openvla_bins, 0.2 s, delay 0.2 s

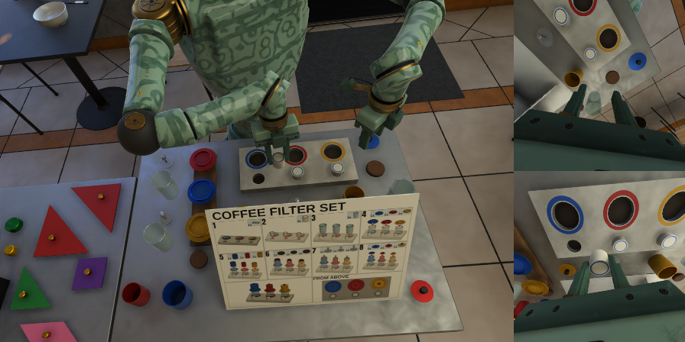R 58 -36 858, 13 67 73, 97 -22 3, 34. L 277 -82 771, 9 51 86, 74 -61 29, 47. Base. Camera 838, -9 -51 -85

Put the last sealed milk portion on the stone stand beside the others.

128 128 128 128 128 128 64 128 128 128 128 128 128 108 136 144 108
